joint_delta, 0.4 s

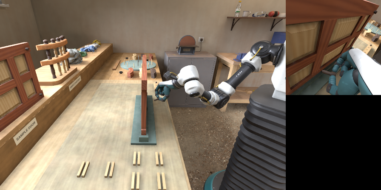R joints 36 17 88 -34 -109 89, 500 -475 193, 28 -19 -94, -30 -95 10, 2, tips 18 35 106, 19 59 108, 7 44 67, -10 42 60, -21 40 53. Torso joints 402. Base. Camera 1081 29 598, -61 -66 -44, -74 68 1

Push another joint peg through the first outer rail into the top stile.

R625400348272519595498t501503499i500497499m500500500r500500499l500500500 B500500500
